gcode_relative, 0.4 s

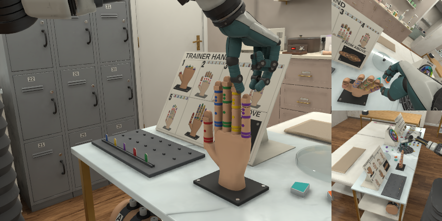R 475 -652 230, 3 3 -100, 97 -23 2, 22, tips 14 28 124, 24 65 126, 6 65 125, -10 41 64, -22 39 59. Base. Camera -3 -1021 331, 58 78 -24, 79 -61 -5

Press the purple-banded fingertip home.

G91 G1 X12.7 Y-1.8 Z-3.9 A-1.0 B0.8 C-0.3 S21.4
M100 (ring) 0.0 -1.1 2.4
